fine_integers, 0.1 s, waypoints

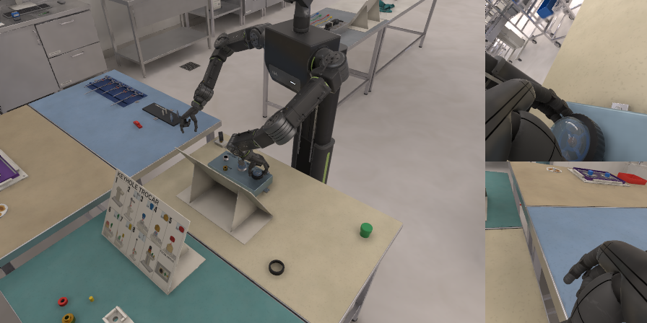R 439 -332 160, 22 41 -88, 88 -47 0, 32, tips 13 8 104, 13 70 105, 5 37 62, -8 34 55, -18 33 50. L 303 51 74, 1 0 -100, 90 -43 1, 55, tips 13 -2 105, 20 -69 105, 5 -70 105, -8 -36 47, -18 -36 43. Base. Camera 1054 987 1154, -44 -62 -64, -81 59 -2
43926,-33188,16038,-24250,-14578,-6013,3236,1307,845,10434,1259,7002,10541,538,3680,6198,-815,3415,5522,-1825,3263,4970,30292,5126,7367,26498,16788,82,5480,1335,-213,10464,1984,-6934,10549,520,-6972,10502,-846,-3614,4682,-1843,-3563,4262,0,0,0

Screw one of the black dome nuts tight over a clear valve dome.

43927,-33248,16017,-24247,-14588,-6056,3232,1312,811,10435,1263,7065,10535,539,3681,6207,-816,3419,5534,-1809,3291,4919,30451,4981,7333,22955,21405,-39,5931,1328,6,10465,1993,-7240,10547,523,-7281,10500,-861,-3594,4669,-1796,-3515,4303,1,0,0
